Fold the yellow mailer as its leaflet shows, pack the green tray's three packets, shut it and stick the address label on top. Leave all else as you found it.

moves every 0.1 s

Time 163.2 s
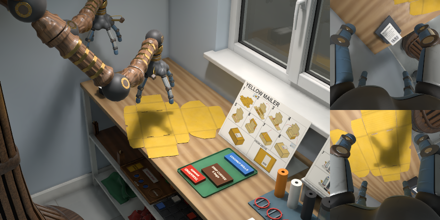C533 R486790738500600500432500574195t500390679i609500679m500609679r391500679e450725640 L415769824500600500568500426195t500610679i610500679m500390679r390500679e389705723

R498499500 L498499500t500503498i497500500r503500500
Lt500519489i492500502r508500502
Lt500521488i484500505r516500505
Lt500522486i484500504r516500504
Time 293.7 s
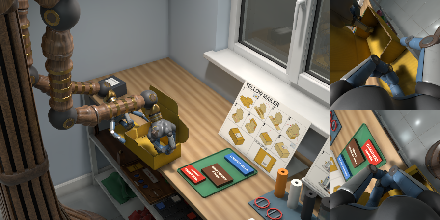C533 R506826655537581455450559563031t500523643i475498598m497574674r527511608e400747624 L460832708556550434421509439150t500568678i475503612m501398679r524489615e344748703

R499497499491501494500
R499498499
hold
hold
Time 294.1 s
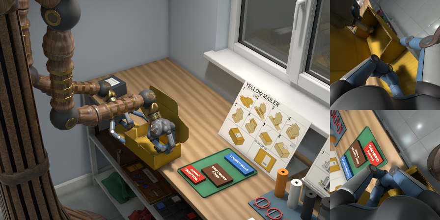C533 R505825656540577451452563560034t500523644i475498599m496577674r526512610e401748623 L460832709556550434421509439150t500568678i475503612m501398679r524489615e344748703

hold
hold
Rt500500501i500502509m500506501
Rt500501500m500510500
Rt500500499m500512500
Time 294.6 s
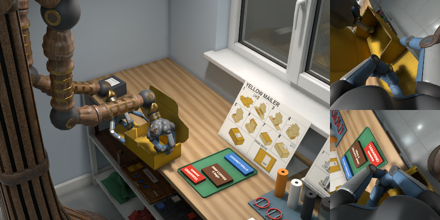C533 R505825656540576449453565560042t500522647i475497601m496583674r526511611e401748623 L460832709556550434421509439150t500568678i475503612m501398679r524489615e344748703

Rm500511500
Rm500506500r500496501
Rt500502497m500502501r500496501
Ri500503508m500498501
Rm500495502
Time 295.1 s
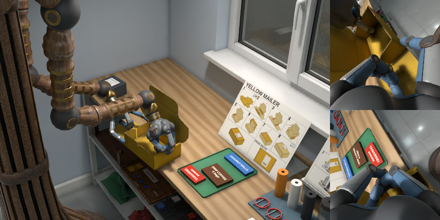C533 R505825655541575448453566559044t500521647i475497602m496584674r525511612e402748623 L460832709556550434421509439150t500568678i475503612m501398679r524489615e344748703

Ri500503508m500492502
Rm500490501
Rm500489501
Rm501489500
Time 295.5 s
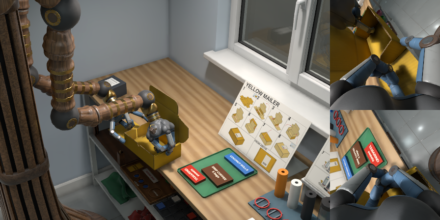C533 R505825656541575448453566559041t500521648i475497602m495581675r525511613e402748623 L460832709556550434421509439150t500568678i475503612m501398679r524489615e344748703

Rr501495500
R503499496502500501500i500503508m501491499
R504499494505500503500m501492499
R503499494503500502500m501494499
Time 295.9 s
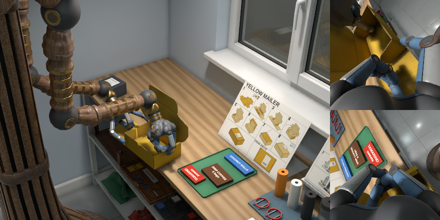C533 R506825655539578452451562561039t500521648i474497603m496580674r525511613e400747623 L460832709556550434421509439150t500568678i475503612m501398679r524489615e344748703

Rm500496500
Rm500498501
Rm499498502
Rm500506501
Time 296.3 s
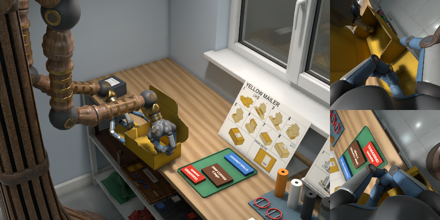C533 R506825655538579452451561562043t500521648i475497603m496583675r525511613e400747624 L460832709556550434421509439150t500568678i475503612m501398679r524489615e344748703

Ri500503508m500510500
Rm501512499
R500499498500500500500m501513498
R500500499m502512498
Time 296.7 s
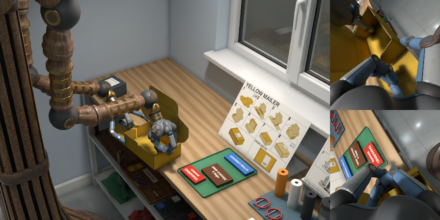C533 R506825654538579452451561562050t500520649i474497603m496590674r525511613e400747624 L460832709556550434421509439150t500568678i475503612m501398679r524489615e344748703

Rm502509498
Rm502506498
Rm501503499
Rm501500500
Rm501497502
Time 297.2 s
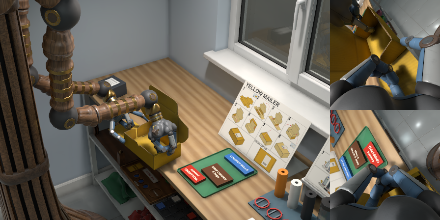C533 R506825654538579452451561562050t500520648i474497603m497590673r525511613e400747623 L460832709556550434421509439150t500568677i475503612m501398679r524489615e344748703

Rm500495503
Rm500493503
Rm499493503
Rm499494501
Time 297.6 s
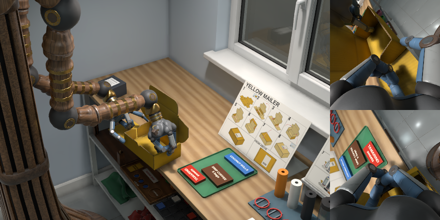C533 R506825655538579453451561562048t500520649i474497603m497587675r525511613e400747624 L460832709556550434421509439150t500568677i475503612m501398679r524489615e344748703

R501498497m499496500
R502496495i500503508m500498498
R502497496m501501498
Rm501501497
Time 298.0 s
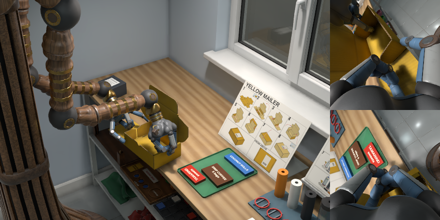C533 R506824654538579452450561562049t500520648i474497603m496589674r525511613e400747624 L460832709556550434421509439150t500568677i475503612m501398679r524489615e344748703

Rm502499498
Rm502497499
Rm502494501
Rt500510486m502499501
Rt500513476m501502501
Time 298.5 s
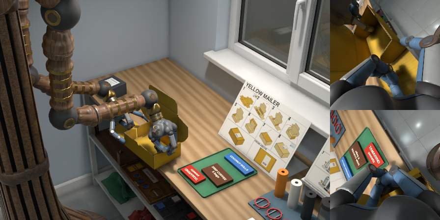C533 R507824654538579452451561562049t500521647i474497604m497590672r525511614e400747623 L460832709556550434421509439150t500568677i475503612m501398679r524489615e344748703

Rt500513477m500505501
Rt500512477m499506500
Rt500512477i501502508m498505499r500495500
Rm498503499
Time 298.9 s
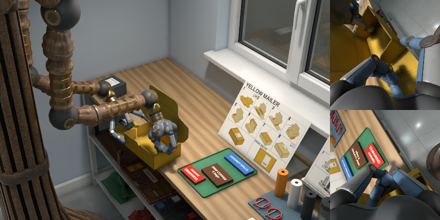C533 R507824654538579452451561562052t500523645i474498602m496595673r525512612e400747623 L460832709556550434421509439150t500568677i475503612m501398679r524489615e344748703

Rm498500498r500496501
Rm499498498
Rm501497498
Rm503497503
Rm503497504
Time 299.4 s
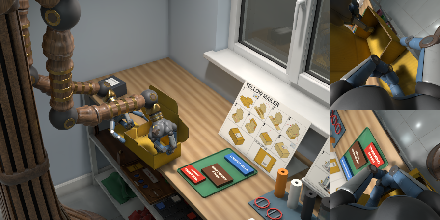C533 R507824654538579452451561562050t500523644i474498601m496593671r525512611e400747623 L460832709557550435421509439150t500568677i475503612m500398679r524489615e344748703

Ri501502509m503495504
Rm503495504
Rm503495504
Rm503495504
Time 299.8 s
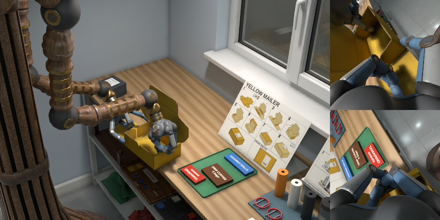C533 R507824654538579452451561562049t500523644i474498601m499592675r525512611e400747623 L460832709556550434421509439150t500568677i475503612m501398679r524489615e344748703

Rm502497503
R500497500497500498500i501502509m500499501
R500492503493500495500m498501498
R498490506489499491500m496505496e510501499
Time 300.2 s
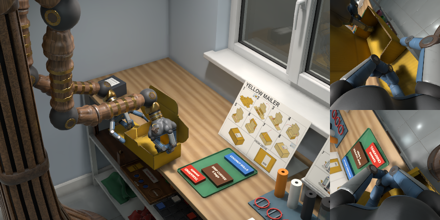C533 R507822655540576449453565559050t500523643i475498601m499593676r525512611e401748623 L460832709556550434421509439150t500568677i475503612m501398679r524489615e344748703

R494489508486499488500m495505496e516501498
R492491509486500489500m495504496e524502496
R494493507488500491500m497499498e529503495
R496496503492501494500m502496502e523502496
